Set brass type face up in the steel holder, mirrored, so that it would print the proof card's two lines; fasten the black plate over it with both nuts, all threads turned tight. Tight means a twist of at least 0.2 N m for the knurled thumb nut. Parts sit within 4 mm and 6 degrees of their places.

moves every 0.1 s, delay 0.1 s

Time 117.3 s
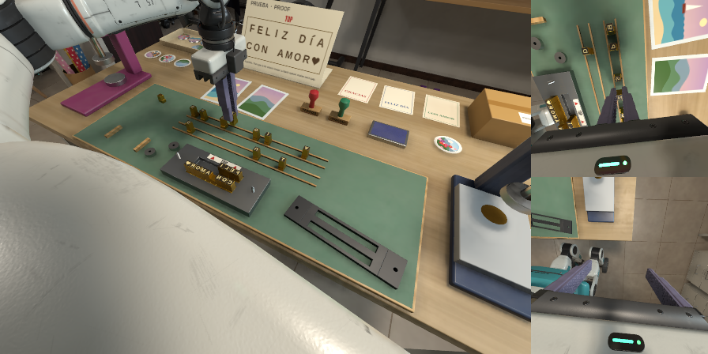C553 R599544226500600500582500443128e611511161 L477594369501600500546499589013e411534331 E535553

L494487467
L493494458
L493498455
L492500455
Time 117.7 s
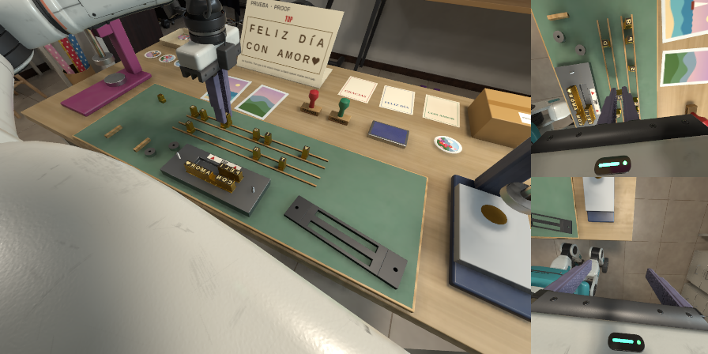C553 R599544226500600500582500443128e611511161 L475589354501600501546499589013e404535326 E535553

L492501456
L493502459
L495505467
L497509476
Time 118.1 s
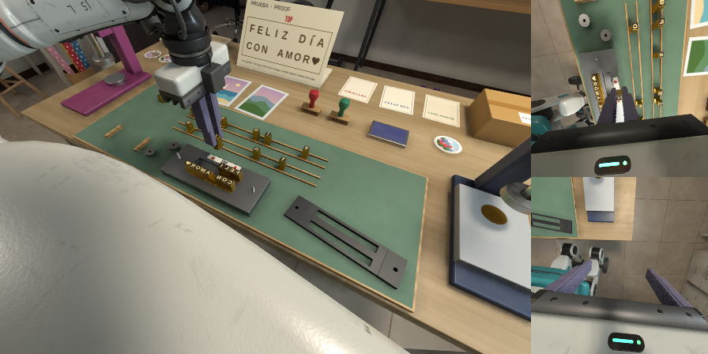C553 R599544226500600500582500443128e611511161 L472590336501600501546499589013e398536322 E535553

L498514487
L499517496
L500514500
L500509500
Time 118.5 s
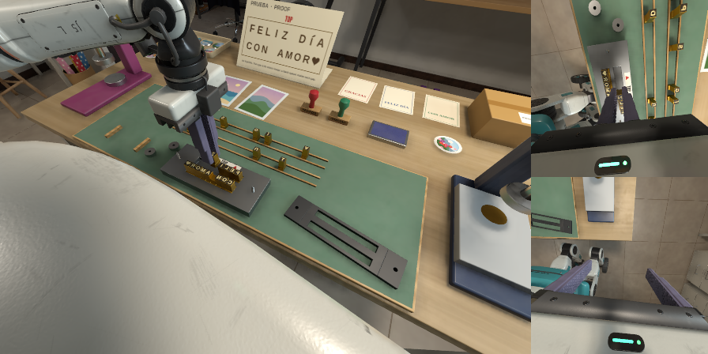C553 R599544226500600500582500443128e611511161 L471596331500600500546500589013e397538321 E535553

L500504500
hold
L500500500
hold
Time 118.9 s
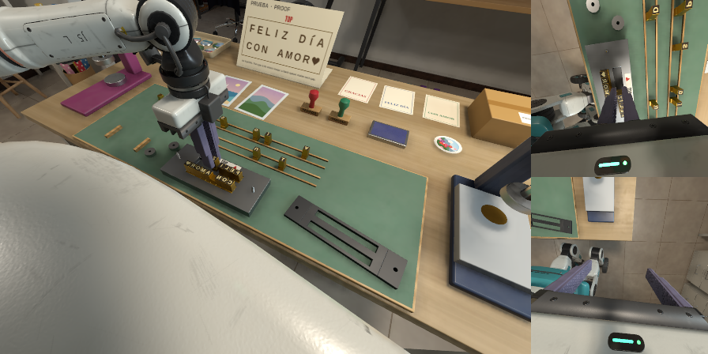C553 R599544226500600500582500443128e611511161 L471598331501600500546500589013e396538321 E535553

hold
L500503499
L500505499
L501504501
L502502502e502497501
L502504501e502495500
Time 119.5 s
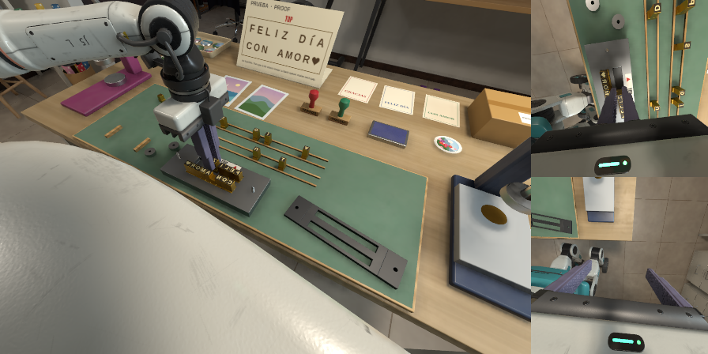C553 R599544226500600500582500443128e611511161 L471599331500600500546500589013e397538321 E535553

L501504499e501500501
L501504499e501502500
L501504499
hold
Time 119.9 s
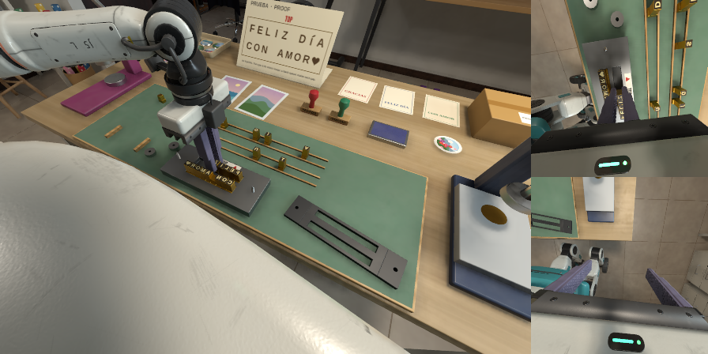C553 R599544226500600500582500443128e611511161 L472601331500600500546500589013e397537321 E535553

hold
hold
L501500499500500500510
L501500499500500500506
hold
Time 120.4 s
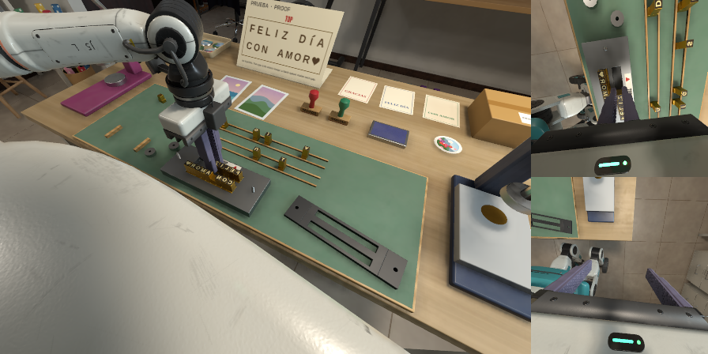C553 R599544226500600500582500443128e611511161 L472601331500600501546500589013e397537321 E535553

hold
L499495500
L499485500
L495480507500498500511
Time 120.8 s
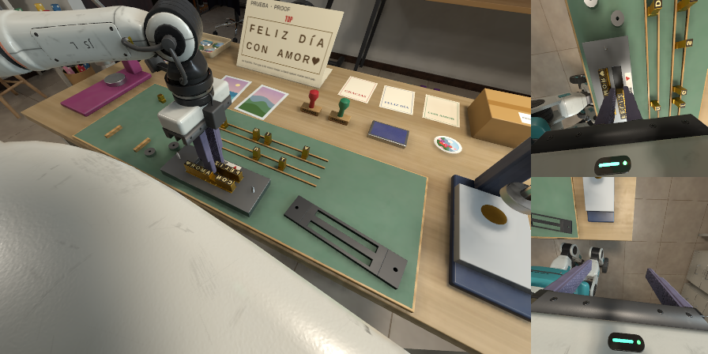C553 R599544226500600500582500443128e611511161 L472600331500600500546500589019e397537321 E535553

L486484519500493500500
L476491531499487500500
L471496538499481500500
L468499542500477501500
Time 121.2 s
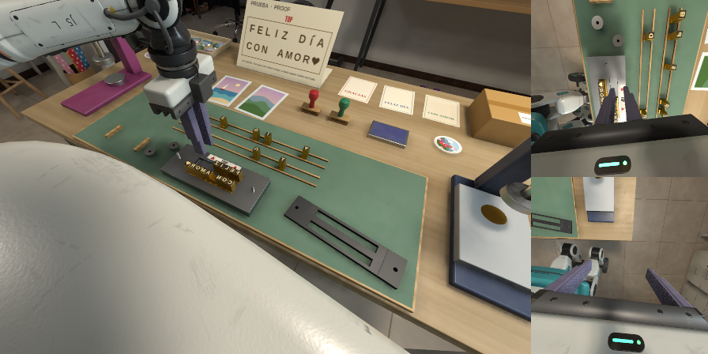C553 R598544226500600500582500443128e611511161 L463594343501600499529500596030e393538317 E535553

L467500543501475501500
L467501543501473501500
L467501543501471501500
L467500543501471501500
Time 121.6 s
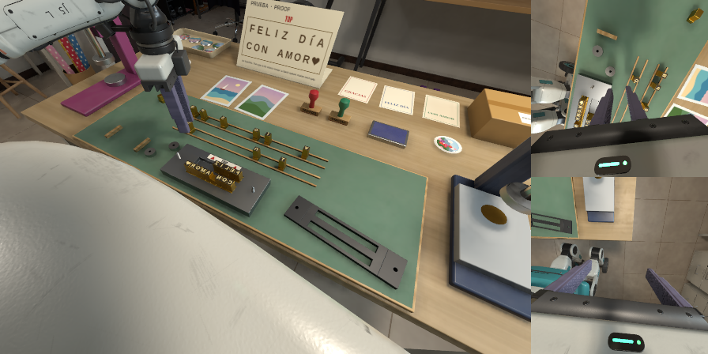C553 R599544226500600500582500443128e611511161 L448594361500600499489501599030e391539315 E535553

L467500543501470500500
L468500544501470500500
L468500544501471501500
L468500543501473501500e514495512
